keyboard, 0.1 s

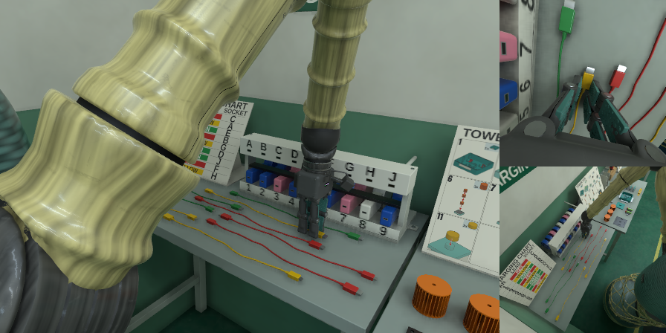R 157 416 725, 0 100 0, -63 0 -78, 15. Base. Camera 435, 1 34 94, 100 -2 0

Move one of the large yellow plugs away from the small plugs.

> a1 r6 x6
